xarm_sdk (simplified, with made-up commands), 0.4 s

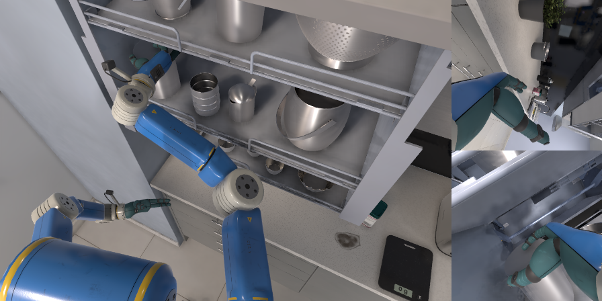R 698 209 724, 74 63 -23, 66 -74 10, 80, tips 16 -2 124, 21 68 124, 4 118 122. L 493 244 148, -2 -86 51, -62 41 66, 96, tips 15 13 123, 22 -106 124, 4 -107 125. Base. Camera 72 -205 1264, 54 19 -82, 27 -96 -4
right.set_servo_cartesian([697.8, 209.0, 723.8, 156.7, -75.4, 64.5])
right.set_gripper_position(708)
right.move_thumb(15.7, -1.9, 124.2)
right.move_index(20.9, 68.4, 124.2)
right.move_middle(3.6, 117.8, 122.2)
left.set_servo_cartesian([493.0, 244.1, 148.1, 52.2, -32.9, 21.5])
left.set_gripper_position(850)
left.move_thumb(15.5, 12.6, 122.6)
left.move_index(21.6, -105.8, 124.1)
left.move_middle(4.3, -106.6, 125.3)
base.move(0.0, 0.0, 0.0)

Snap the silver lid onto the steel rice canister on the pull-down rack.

right.set_servo_cartesian([698.3, 209.3, 721.0, 157.9, -75.5, 63.4])
right.set_gripper_position(745)
right.move_thumb(8.2, -6.8, 124.2)
right.move_index(20.9, 84.4, 126.2)
right.move_middle(3.9, 133.8, 115.2)
left.set_servo_cartesian([493.4, 244.2, 147.9, 52.1, -32.8, 21.6])
left.move_index(21.5, -106.0, 124.1)
left.move_middle(4.4, -107.1, 125.1)
base.move(0.0, 0.1, 0.0)
